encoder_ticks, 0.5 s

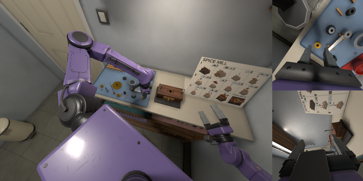R joints 102 71 39 124 96 -41 -93, 490 -146 179, 67 74 0, 0 0 -100, 94. L joints 113 57 47 126 -71 -76 49, 393 217 74, 0 0 -100, 60 80 0, 42. Torso joints 812. Base. Head 40 58. Camera 103 45 664, 41 34 -85, 64 -77 0
3205,2859,2494,3458,3138,1578,993,94,3337,2695,2586,3482,1235,1185,2608,42,812,0,0,2048,2502,2707

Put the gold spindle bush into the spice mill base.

3205,2859,2494,3457,3137,1578,993,94,3283,2665,2568,3455,1161,1243,2616,42,812,0,0,2048,2502,2707
